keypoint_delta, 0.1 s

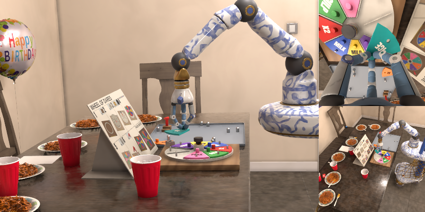R 75 405 1991, 0 100 0, -80 0 60, 8, tips 0 -11 146, 10 6 145, -11 6 146. Base. Camera 1292, -1 16 99, 100 5 0

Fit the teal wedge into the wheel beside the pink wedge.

R505504445497500499506500495t500518490i479489486m521486485 B500500500
